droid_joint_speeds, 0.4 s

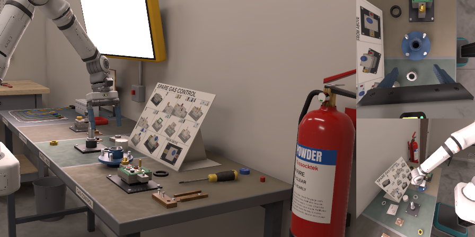R joints -21 26 111 -22 50 -57, 523 110 134, 3 -30 -95, -100 -7 -1, 94. Torso joints 543. Camera -104 -1396 465, 52 83 -18, 85 -52 3

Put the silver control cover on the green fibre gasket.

[-0.17, 0.39, -0.69, 0.40, 0.17, -0.21, 0.14, 0.000]
